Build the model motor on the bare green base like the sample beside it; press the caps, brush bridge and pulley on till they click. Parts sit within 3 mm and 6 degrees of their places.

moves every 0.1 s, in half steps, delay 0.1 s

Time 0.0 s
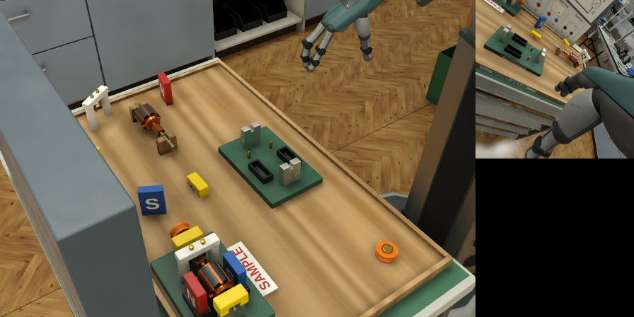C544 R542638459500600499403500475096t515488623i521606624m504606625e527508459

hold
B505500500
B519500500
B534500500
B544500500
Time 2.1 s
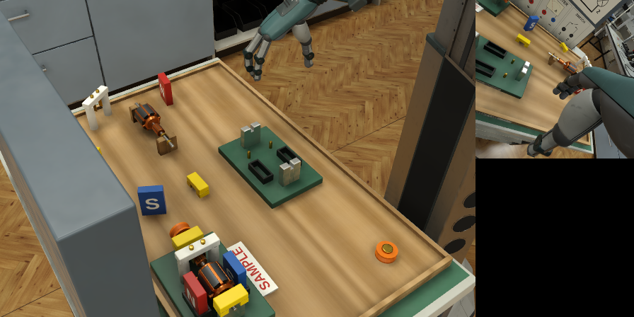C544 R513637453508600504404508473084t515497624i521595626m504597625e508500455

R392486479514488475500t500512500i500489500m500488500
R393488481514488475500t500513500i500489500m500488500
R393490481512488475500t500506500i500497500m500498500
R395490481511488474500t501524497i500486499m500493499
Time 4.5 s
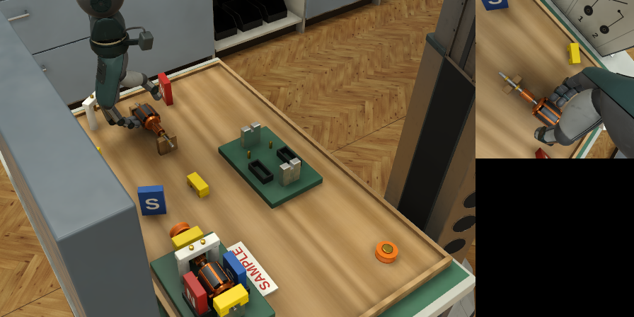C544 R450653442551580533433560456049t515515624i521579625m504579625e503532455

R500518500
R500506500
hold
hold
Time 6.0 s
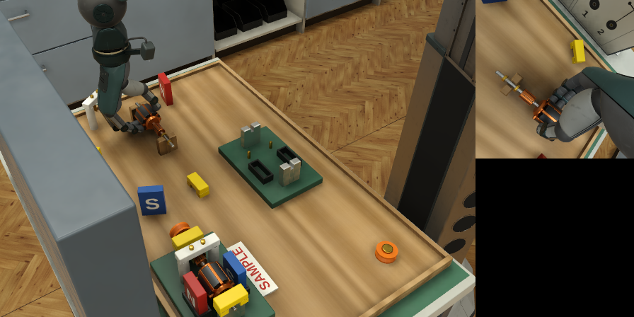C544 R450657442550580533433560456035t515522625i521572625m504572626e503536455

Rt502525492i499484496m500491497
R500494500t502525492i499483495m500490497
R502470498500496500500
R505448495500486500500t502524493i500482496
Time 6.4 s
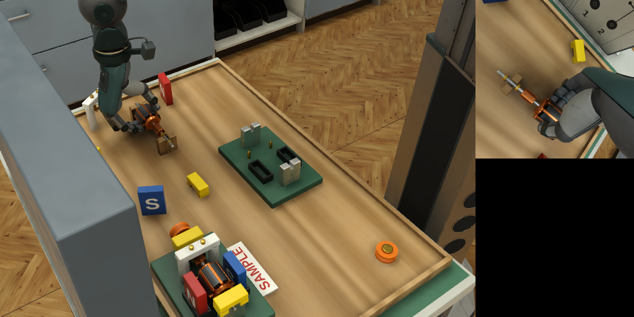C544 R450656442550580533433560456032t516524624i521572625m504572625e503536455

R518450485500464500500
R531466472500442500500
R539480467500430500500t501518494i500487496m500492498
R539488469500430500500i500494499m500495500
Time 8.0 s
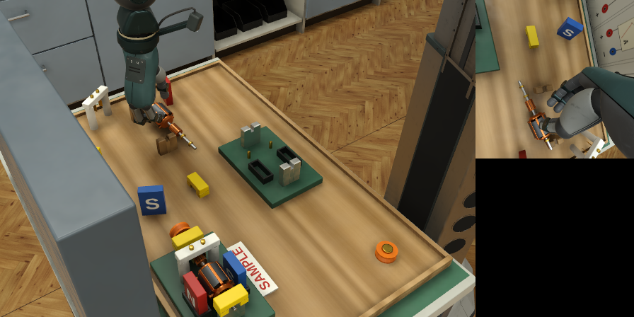C544 R459644435515583554468556424023t515529625i521567626m504567626e507512449

R491486538480542536500
R493494530483532528500t500499500
R495498515490518514500
R497500507
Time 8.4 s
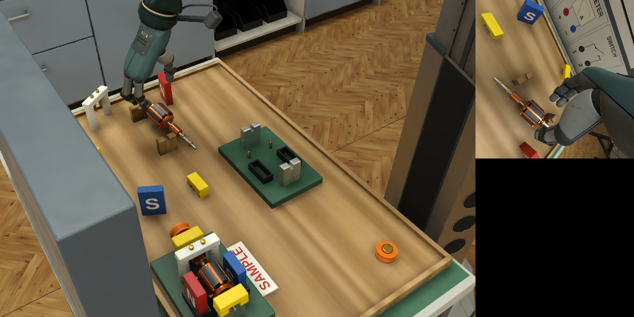C544 R457641443507592538433532434050t515514625i521579626m504580626e507503455

hold
hold
R500522502501500496500
R500542502503500491500
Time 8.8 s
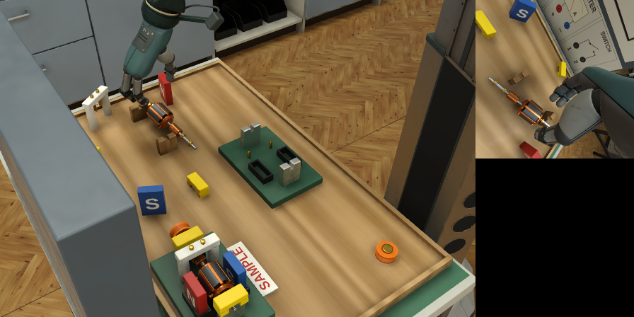C544 R456641444505593535428528437050t515514625i521579626m504580626e507503455

R500544502
R498536500
R500532500500500500500
R500532500
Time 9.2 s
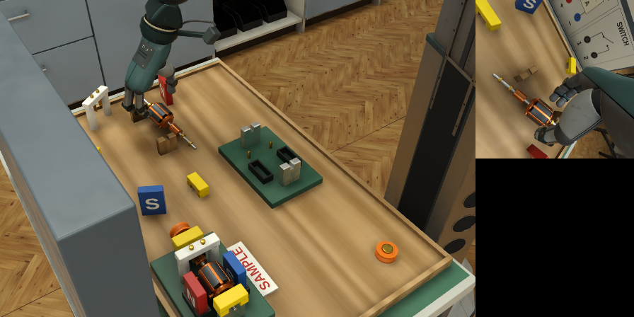C544 R456650445509593537429532437050t515514625i521579626m504580626e505511455

R502532500
R500528498
R500518500
R500506500
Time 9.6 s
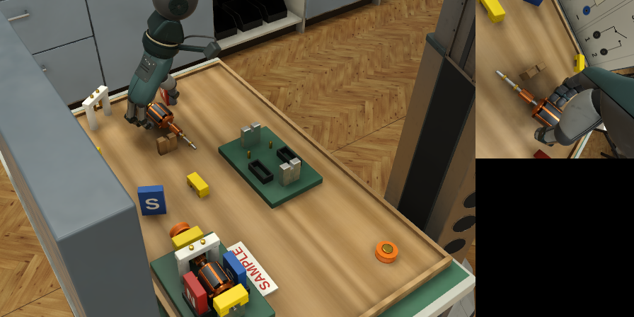C544 R456656445509593537429532437050t515514625i521579626m504580626e504517455

hold
hold
Rt500506500i500495500m500494500
hold
Ri500495500m500494500
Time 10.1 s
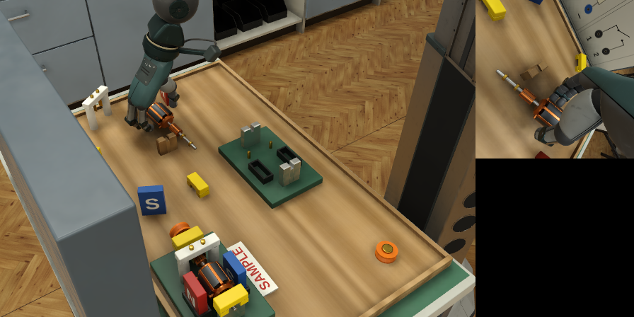C544 R456657444509593536429532437050t515514625i521579626m504580626e504518455

Rt500505500i500494500m500494500
Rt500504500i500494500m500494500
Rt500504500i500499500m500497500
Rt500505499i500497499m500498499
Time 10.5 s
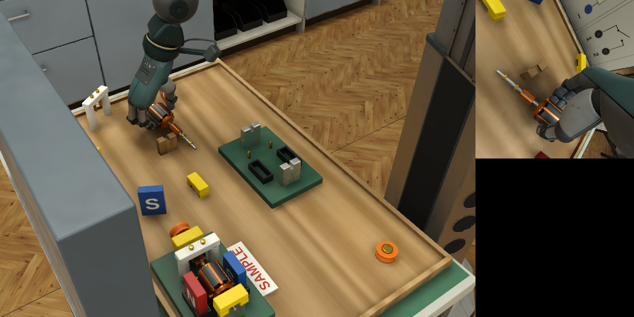C544 R456657444509593536429532437036t515521625i521572626m504572626e504518455

Rt501516497i500491498m500496498
Rt502525493i500484496m500492497
Rt502527492i500483495m500491497
R502486498502496500500t502527492i499482495m501490497
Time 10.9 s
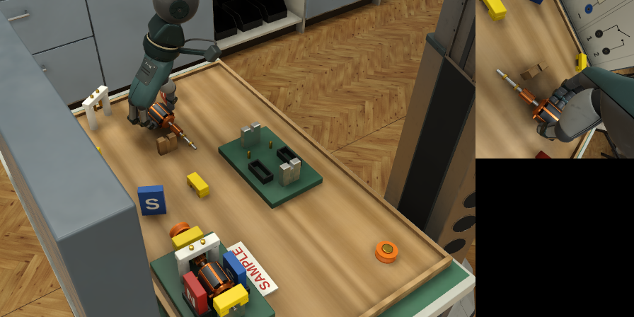C544 R456657445509593536429532437033t516522625i521570625m504570625e504518455

R505462493504488499500
R515452483510472498500
R528460473516452497500
R536474465519438494500
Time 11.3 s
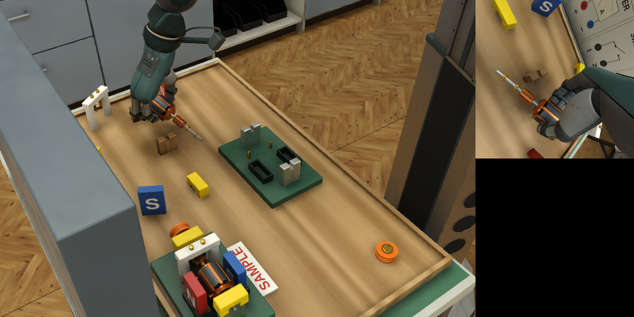C544 R458651443505591540436534431032t516523624i521570625m504570625e505512453

R538482463521432494500
R540486462519432494500
R544486463519432494500
R546488465517430495500
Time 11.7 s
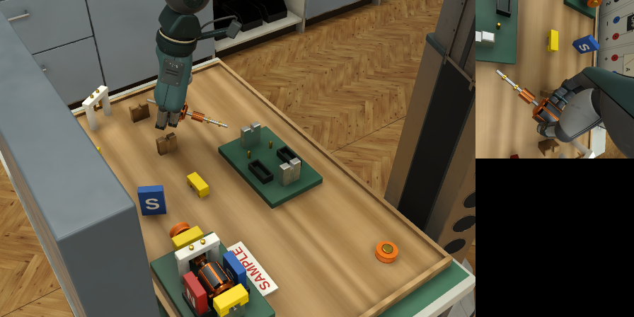C544 R466647435483584552482549415032t516523624i521570625m504570625e509507446

R549492467517430495500
R549492467515432495500
R551492468515432495500
R552494472513430496500
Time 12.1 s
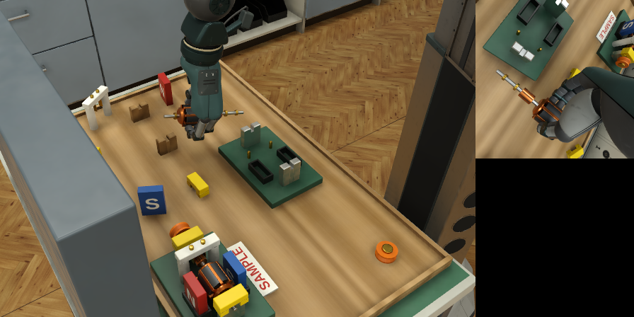C544 R474645428462579548522558422032t516523624i521570625m504570626e513504439

R552494474513430496500
R553494476513432494500
R553494478511432494500
R553496480511430494500
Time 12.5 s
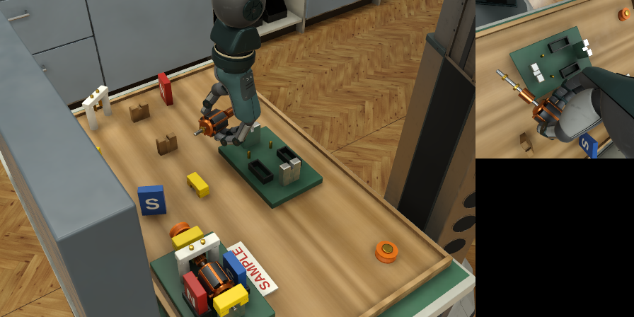C544 R486644421442577527562563454032t516523624i521571625m504570626e518501432

R554496482511430494500
R554496484509430492500
R552496486509430492500
R551498489509430492500
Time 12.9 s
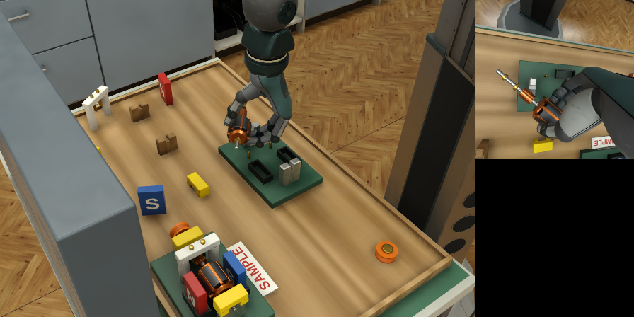C544 R497643416438579500579562497032t516523624i521571625m504570626e523499427

R549500491506430491500
R546504494506434491500
R537508493504444491500
R526510497503462493500
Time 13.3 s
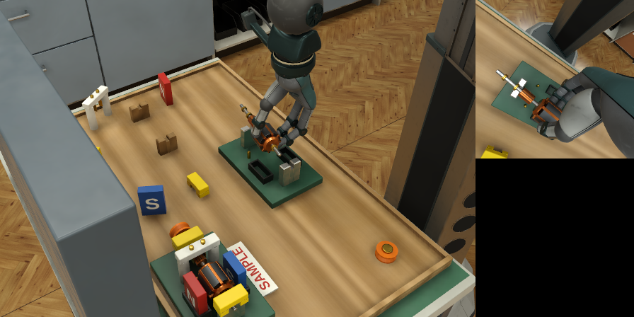C544 R507644413448582478575557535032t516523624i521570625m504570626e527498423

hold
R502500502500496500500
hold
hold
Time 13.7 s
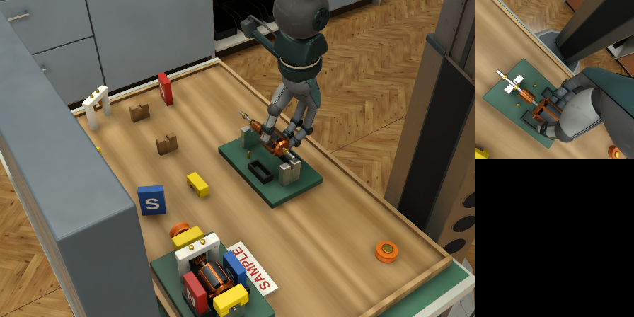C544 R510646413455584470569554548032t516523624i521570625m504570626e527499422

R502504500502500500500
R502510500502500498500
R502512502502500498500
R502512500
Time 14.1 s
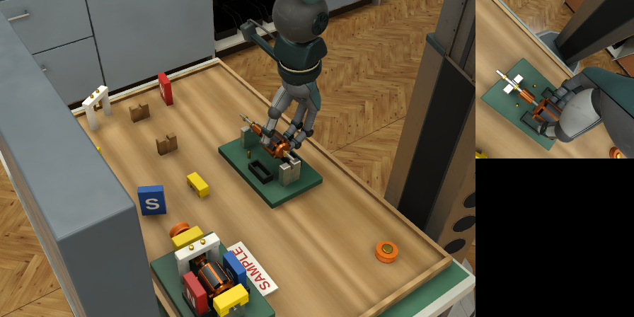C544 R511647412455585471569553548032t516523624i521570625m504570626e527500421

R502508498t501526492m500490497
R504504497
R502502500
R500502502
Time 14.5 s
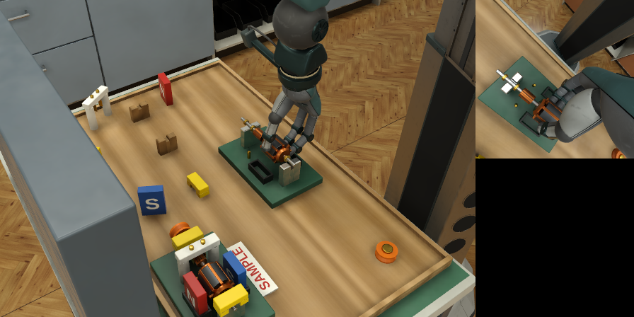C544 R511649412456585471570553549032t515523624i521571625m504570626e527502420

R498502502
R499504504
R500506502
R500506500
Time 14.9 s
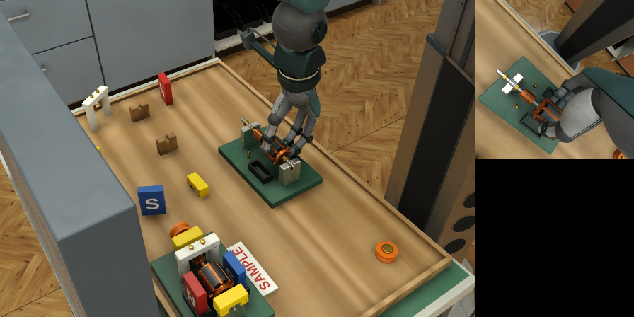C544 R511651413456585471570553549032t515523624i521571625m504571626e526503420

R500504500
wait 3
R500500500t501513497i500491498m500495498
R500498500t499500500i500499500m500499500
Rt500498500i500502500m500502500
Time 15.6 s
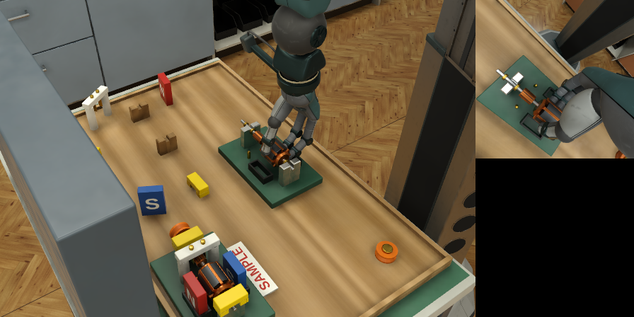C544 R511652412456585471570553549033t515522624i521571625m504571626e526505420

Rt500496500i500504500m500504500
Rt500493500i500506500m500506500
Rt500494500i500506500m500506499
Rt500497500i500503500m500503500
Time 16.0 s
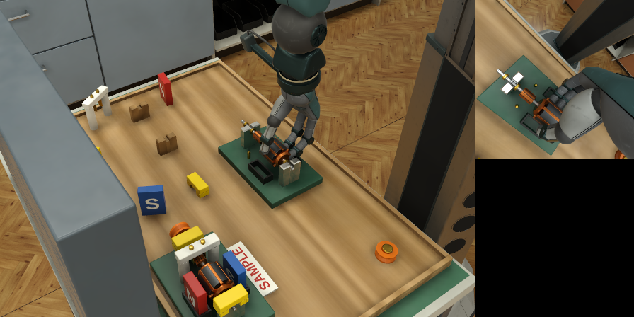C544 R511651412456585471570553549043t515517625i521576626m504576626e526504420

hold
Ri500499500m500499500
R500498500
hold
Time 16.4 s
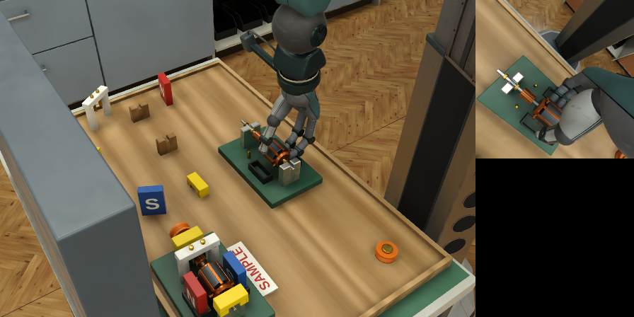C544 R511651412456585471570553549047t515516624i521578626m504578626e526504420

R500496500
R502486502
R500470502
R500460500
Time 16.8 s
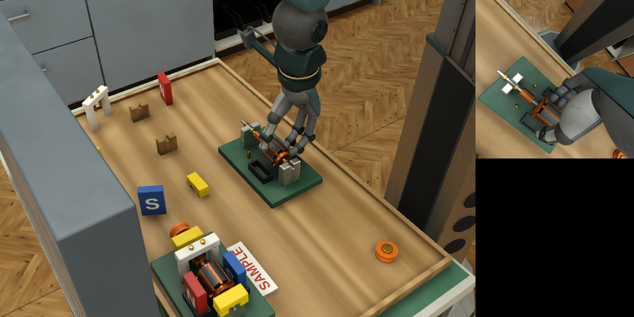C544 R511650412456585471570553549046t515516624i521577626m504578626e526503420

R500460500
R500472500
hold
R500498500
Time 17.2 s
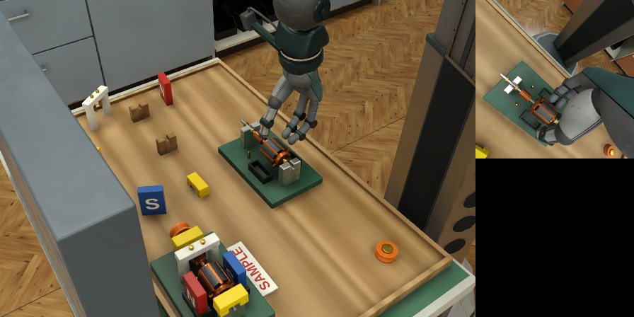C544 R511642412456585471570553549046t515516624i521577626m504578626e528496422

hold
hold
hold
Ri500502500m500499499
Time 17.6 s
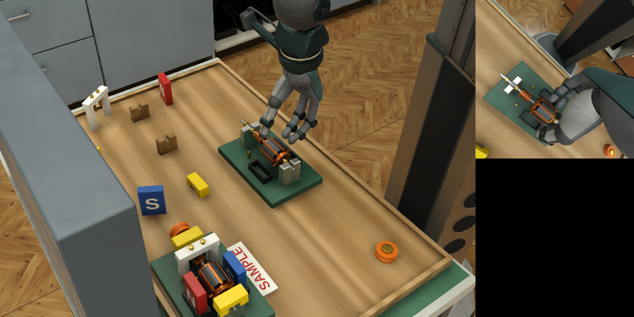C544 R511642412456585471570553549046t515516624i521577626m504578626e529496422

Rt500494501i499509501m500489495
Rt501484501i497519501m501474480
Rt501476499i495524498m502468460
Rt500478498i495520497m502479460
Ri497511497m501492470
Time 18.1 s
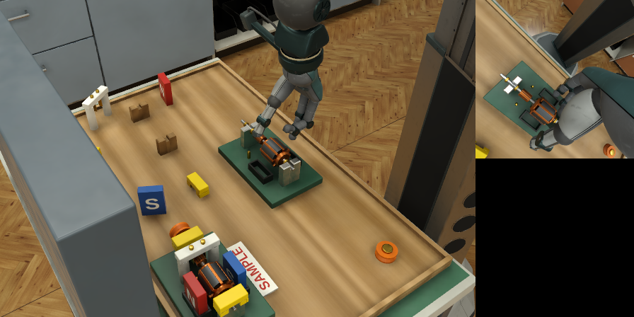C544 R511642412456585471570553549059t515498625i517598626m505547597e529496422

hold
Rm500499494
Rt501499500m500499497
hold
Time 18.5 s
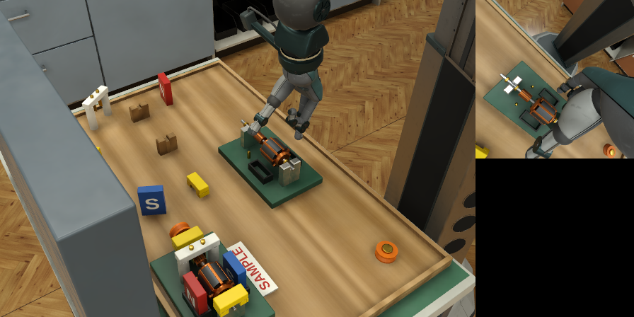C544 R511642412456585471570553549071t515489623i515606624m506544576e529496422

hold
hold
R492484499498516502500t500503501i500496501
R481470497497534507500t500513502i500483502
R473470495496550509500t500513501
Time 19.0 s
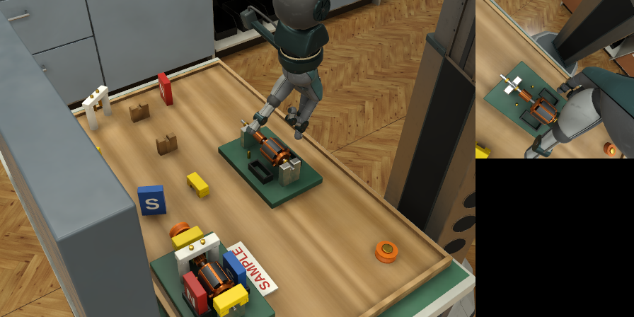C544 R510641412454584473571553545071t516488623i515605624m506544574e529495423

R468478494494562509500t500512500i500486500
R466484494494566509500t500509499i500496499
R466488494492566510500t500509500i500496500
R466490494491566508500i500496500
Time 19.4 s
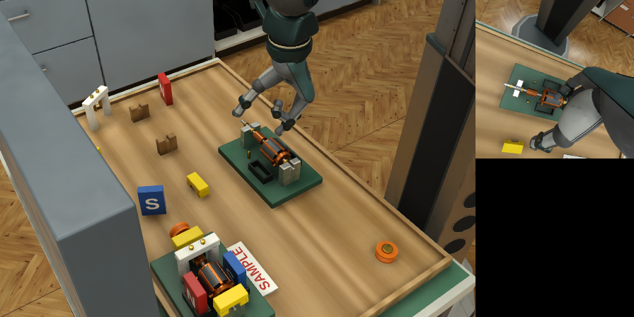C544 R503635412441580493580560510047t516503624i515587625m506544574e529491425

R469494496489566508500t500511500i500488500m500500499
R473496495489564506500t500502500i500498500m501500500
R472498493487564506500t500512499i501488499m500500498
R474500492487566504500t500497500i500504500m500500501
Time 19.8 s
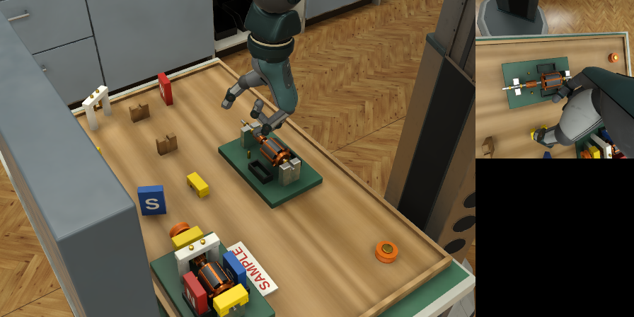C544 R496634412439577517570563468033t516513625i515579625m506544574e528491426

R474500492487566504500
R474502492484564503500m500500501
R476504490482564503500t499497500
R478506490482564503500
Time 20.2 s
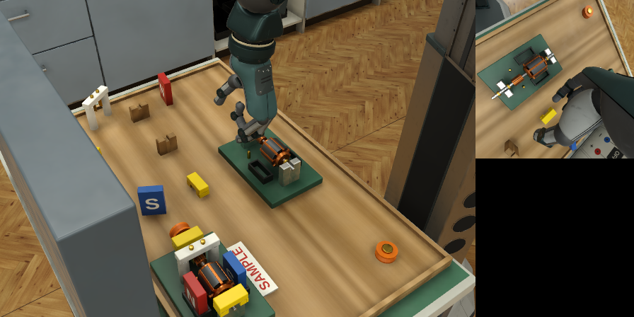C544 R492634411448578535547561436035t516512625i515581625m506544575e526492428

R478508490482564501500
R477510486480564500500
R479512486480564500500
R477514486478562500500
